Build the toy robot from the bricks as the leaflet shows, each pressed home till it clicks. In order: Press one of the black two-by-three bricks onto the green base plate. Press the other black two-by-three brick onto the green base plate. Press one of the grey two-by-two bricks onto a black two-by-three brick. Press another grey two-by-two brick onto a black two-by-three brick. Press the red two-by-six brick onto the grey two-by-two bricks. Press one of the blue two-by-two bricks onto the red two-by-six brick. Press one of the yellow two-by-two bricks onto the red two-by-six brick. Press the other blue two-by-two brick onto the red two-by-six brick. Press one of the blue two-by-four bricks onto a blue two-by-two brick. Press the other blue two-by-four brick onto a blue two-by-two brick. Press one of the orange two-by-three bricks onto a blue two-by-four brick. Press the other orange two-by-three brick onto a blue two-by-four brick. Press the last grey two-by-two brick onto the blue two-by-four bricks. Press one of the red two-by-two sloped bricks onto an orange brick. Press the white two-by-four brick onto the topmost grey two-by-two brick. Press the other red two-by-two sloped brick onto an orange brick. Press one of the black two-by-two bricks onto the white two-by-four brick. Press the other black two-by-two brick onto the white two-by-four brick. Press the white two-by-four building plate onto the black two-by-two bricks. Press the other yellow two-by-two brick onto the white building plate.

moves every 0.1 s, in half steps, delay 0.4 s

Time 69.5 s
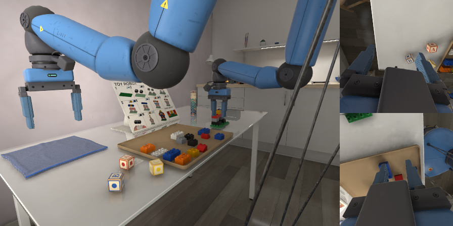C511 R558551468500600500574500433041e601503401 L428529365500600500572500570094e496495332

R497522487
R499508497
hold
hold
hold
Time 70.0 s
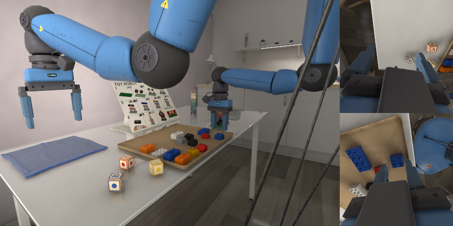C511 R554561448500600500573500432041e609504390 L428529365500600500572500570094e496495332

R502512501
R502524501500498500500
R502526501
R502522501502498501500
R500512500
R501502498500500500500
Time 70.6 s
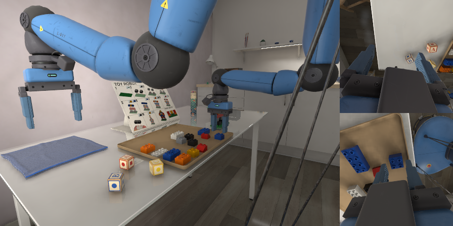C511 R554564448500600500573500432041e609504390 L428529365500600500572500570094e496495332

hold
hold
R500500500500500500460
hold
hold
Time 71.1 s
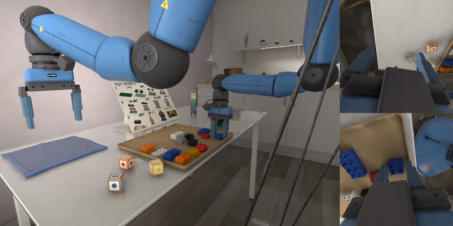C511 R554568448500600500574500433041e609504390 L428529365500600500572500570094e496495332

hold
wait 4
R500480500
R500460504
R504446522
R508438547500498500500
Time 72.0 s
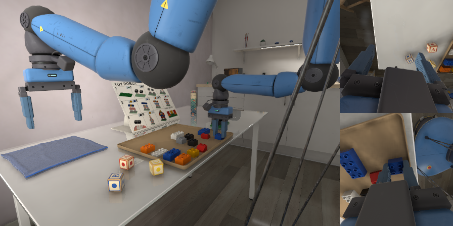C511 R554568448500600500574500433030e609504390 L428529365500600500572500570094e496495332

R511444571
R514458588
R515464595499498497500
R517464596501496498500
R517466596
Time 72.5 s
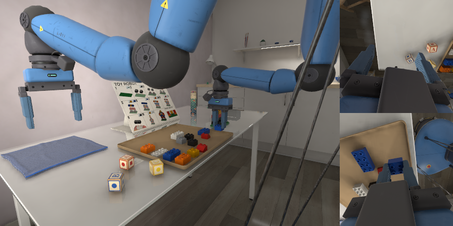C511 R555555455499600500575501434030e605504395 L428529365500600500572500570094e496495332

R517468596500496500500
R516474598
R517482598
R517492596503498499500
R514502588
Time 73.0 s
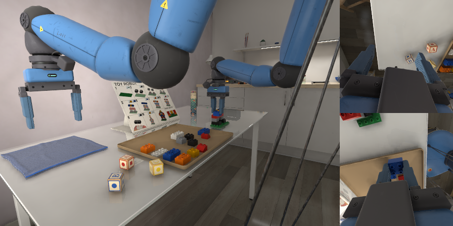C511 R560546481500600500576500435030e596500414 L428529365500600500572500570094e496495332

R510512564502498501500
R506518537
R502514514
hold
hold
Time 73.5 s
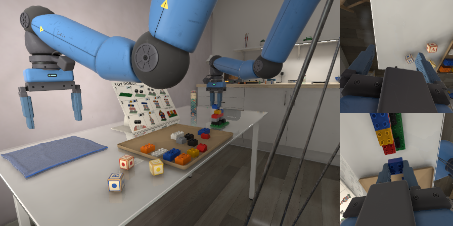C511 R564543505500600500577500437030e592493431 L428529365500600500572500570094e496495332

hold
R500500500
hold
hold
hold
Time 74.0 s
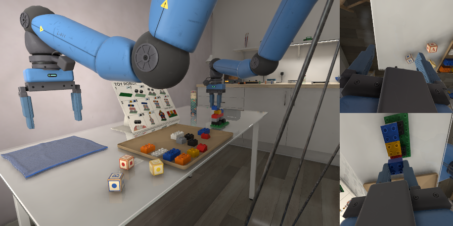C511 R564546510500600500578500437030e592491434 L428529365500600500572500570094e496495332

R500512500
R500524500
R502526501
R504522502
R504516502
R500514500
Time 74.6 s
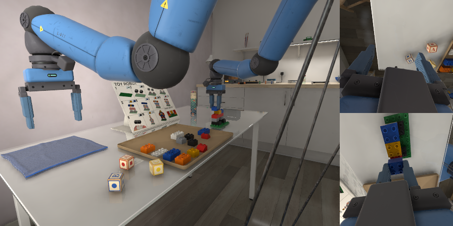C511 R564549510500600500578500437030e592491435 L428529365500600500572500570094e496495332

R501512498
R499514497
R499520497
R499520497498500499500
R499510497
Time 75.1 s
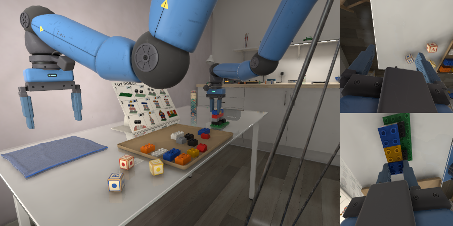C511 R565552510500600500578500437030e592491435 L428529365500600500572500570094e496495332

R501502498
hold
hold
hold
R499502497500500500511
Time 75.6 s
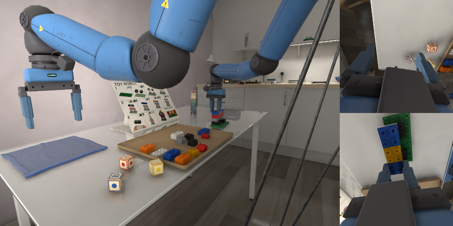C511 R565553510500600501578501437030e592491435 L428529365500600500572500570094e496495332

hold
hold
hold
hold
hold
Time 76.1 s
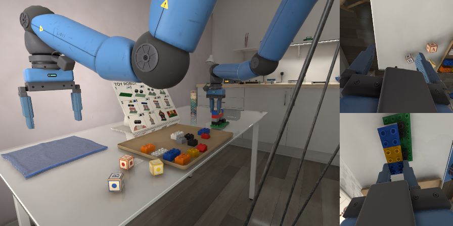C511 R565553510500600501578501437030e592491435 L428529365500600500572500570094e496495332

R500494500
R501480498
R498466495
R485462472
R470468449
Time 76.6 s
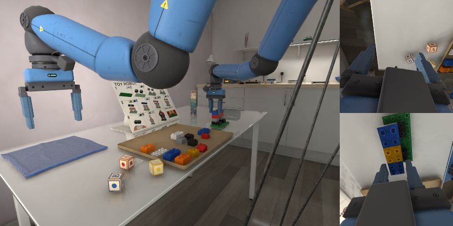C511 R565554510500600500578500437041e592491435 L428529365500600500572500570094e496495332

R460484428
R454502418
R453518416498498499500
R452526418
R453532420
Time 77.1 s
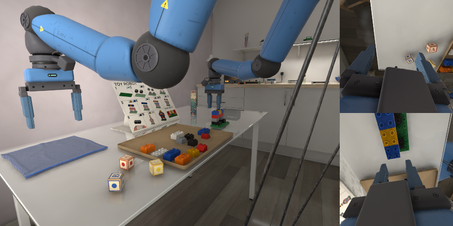C511 R560545502500600501578500437041e592493430 L428529365500600500572500570094e496495332

R456536424
R460540428499498502500
R465544440
R478542460
R488534478
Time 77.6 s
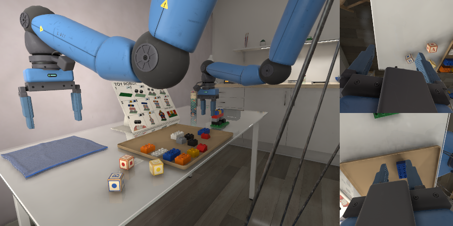C511 R546553478501600500578500438041e592500413 L428529365500600500572500570094e496495332

R496520491
hold
hold
hold
hold
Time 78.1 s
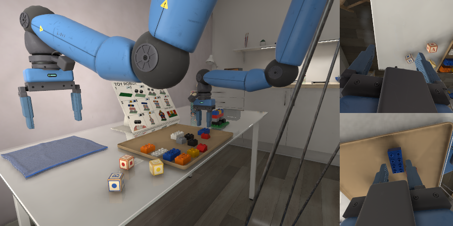C511 R540562468500600500579500438041e593501408 L428529365500600500572500570094e496495332

R500516500500502500500
R502530501500504500500
R502532501
R500526500
R501514498
hold
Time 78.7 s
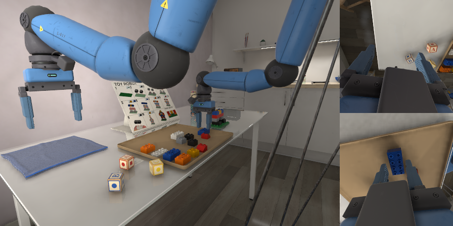C511 R540565468500600500578500438041e593501408 L428529365500600500572500570094e496495332

hold
R500500500
R500500500500502500460
hold
R500500500500500500500
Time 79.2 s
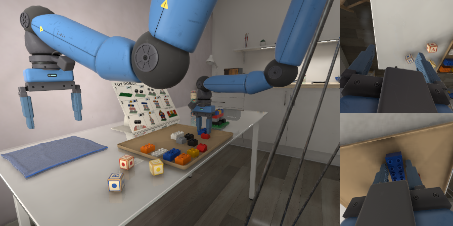C511 R541569468500600500578500437041e593501408 L428529365500600500572500570094e496495332

hold
hold
hold
hold
hold
R500480500
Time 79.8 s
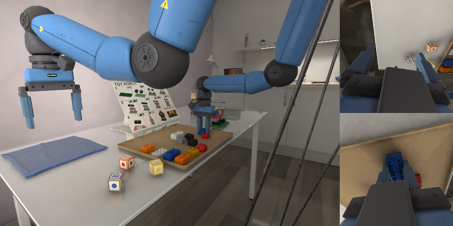C511 R541569468500600500577500437031e593501408 L428529365500600500572500570094e496495332

R503458504
R512440520
R525430539
R537434559
R546444573
R549452581
R552456584
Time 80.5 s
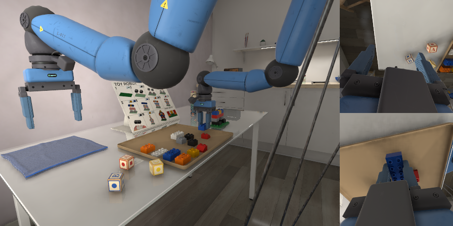C511 R542559471500600500577500437030e593500410 L428529365500600500572500570094e496495332

R553464585
R555472586
R555482586
R554488588
R555492586
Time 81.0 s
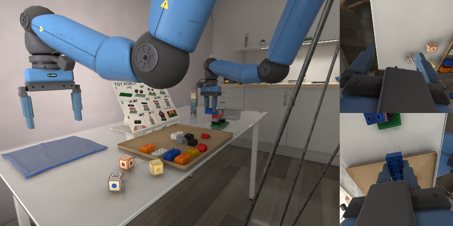C511 R556545492500600500577500437030e592496423 L428529365500600500572500570094e496495332

R550496579
R536506558
R522514536
R511512514
R503502504
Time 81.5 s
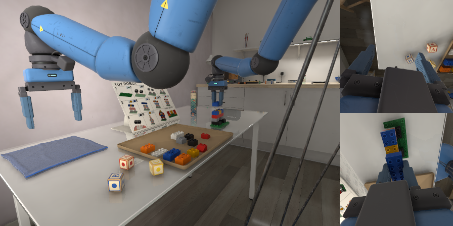C511 R571542516500600499577500437030e594487441 L428529365500600500572500570094e496495332

hold
hold
R500500500
hold
hold
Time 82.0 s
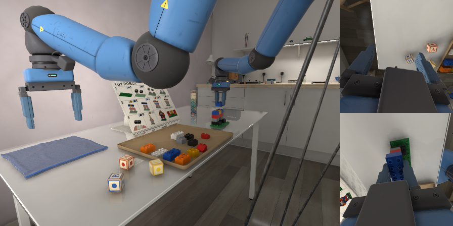C511 R575544523500600500577500437030e594485445 L428529365500600500572500570094e496495332

hold
R501508498
R501518498
R502520501
R501516503
R500514500
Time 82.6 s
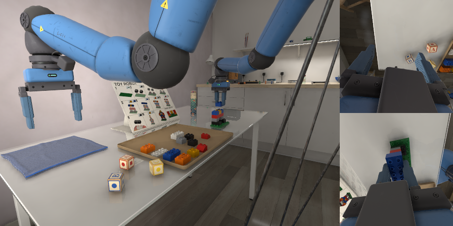C511 R575544523500600500577500437030e594485445 L428529365500600500572500570094e496495332

R500512500
R501514498
R501520498
R501526498
R501526498
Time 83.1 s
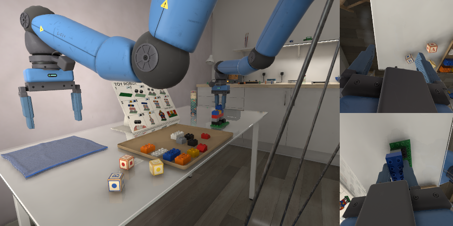C511 R575549523500600500577500437030e594484445 L428529365500600500572500570094e496495332

R501512498
R501504498
R501502498
hold
hold
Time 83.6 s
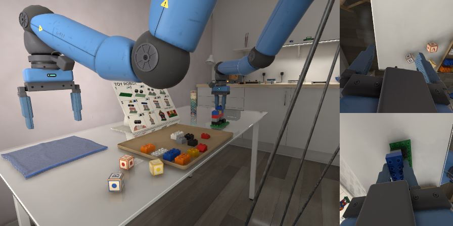C511 R575550523500600500577500437030e594484446 L428529364500600500572500570094e496495332

R501502498500498500511
hold
hold
hold
hold
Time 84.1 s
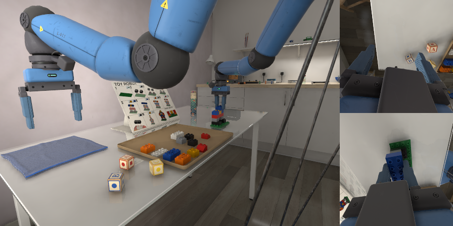C511 R575550523500600500578500437030e594484445 L428529365500600500572500570094e496495332

hold
R500494500
R498478499
R495462493
R478460464
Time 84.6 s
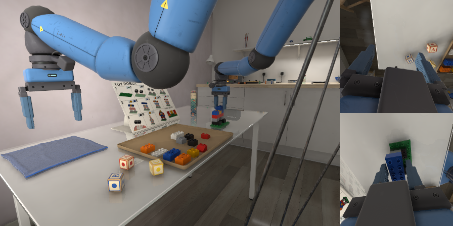C511 R575550522500600500578500437041e594484445 L428529365500600500572500570094e496495332

R461466435
R450480417
R443492409
R442500406498498499500
R442502406
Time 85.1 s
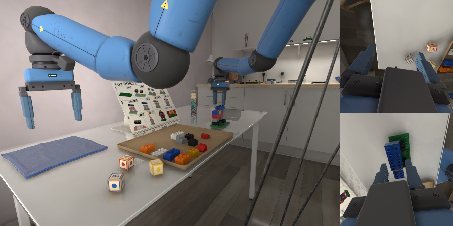C511 R570542515500600500578500437041e593489439 L428529365500600500572500570094e496495332

R442506406
R444510407499498502500
R444514407
R443516409
R443516409498498499500
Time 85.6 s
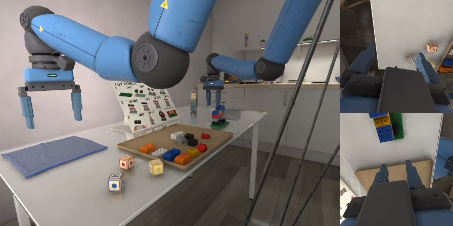C511 R555541490500600500579500438041e592497421 L428529365500600500572500570094e496495332

R443518409
R445518409499498502500
R445518409499498502500
R444516411
R443516409499498502500
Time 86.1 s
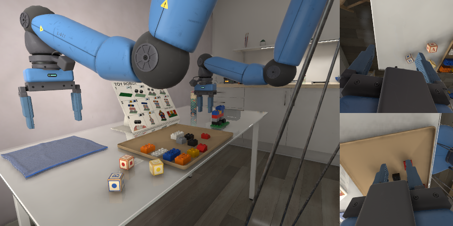C511 R539545465501600500580500439041e592501407 L428529365500600500572500570094e496495332

R443516409
R443518409
R443518409500498500500
R442516410
R442516410497498501500
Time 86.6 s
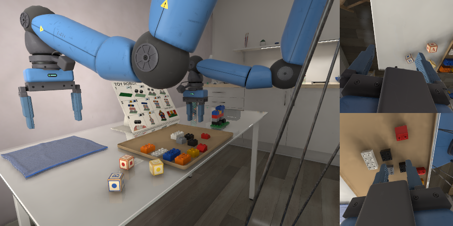C511 R524550440500600500581500441041e592502400 L428529365500600500572500570094e496495332

R444518411
R447522415
R450524421
R464530446499498502500
R481530470
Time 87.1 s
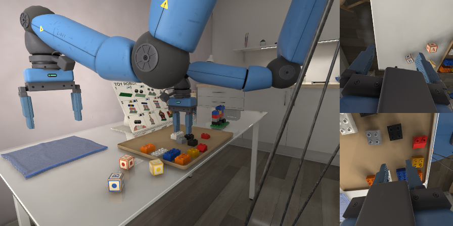C511 R508555415500600500581500442041e586501396 L428529365500600500572500570094e496495332

R492520489
hold
hold
hold
hold
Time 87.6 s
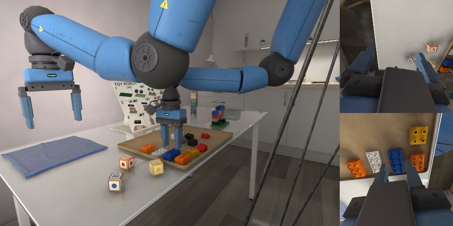C511 R500562402500600500582500443041e580499394 L428529365500600500572500570094e496495332

R501516498500502500500
R501530498
R501532498
R501526498
R500514500
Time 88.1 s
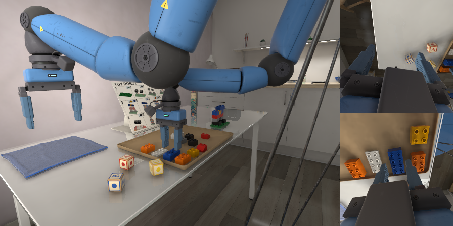C511 R500563402500600500582500442041e580499394 L428529365500600500572500570094e496495332

hold
hold
hold
R502500501500500500460
hold
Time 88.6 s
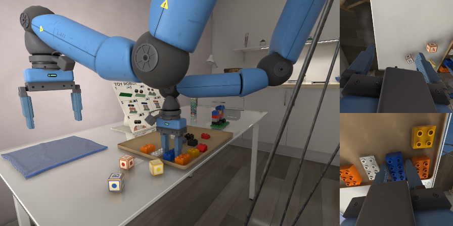C511 R500569402500600500581500442041e579499394 L428529365500600500572500570094e496495332

hold
hold
hold
hold
hold
hold
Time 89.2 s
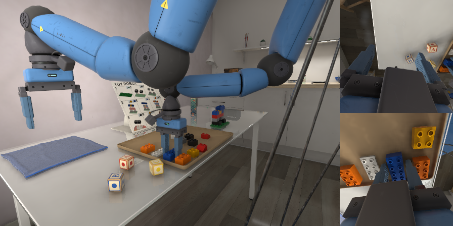C511 R500569402500600500581500442036e579499394 L428529365500600500572500570094e496495332

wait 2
R501480498
R501458503
R515446523
R531446549
R543458571501502498500
R551472586501502498500
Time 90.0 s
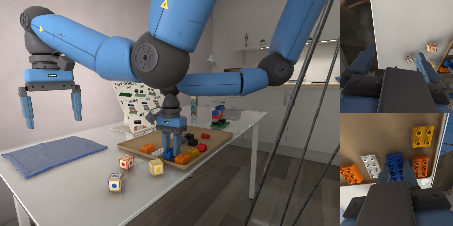C511 R500566402500600500581500442030e580499394 L428529365500600500572500570094e496495332

R554478592
R555482591500502500500
R553482590
R553480590
R554480592503502499500
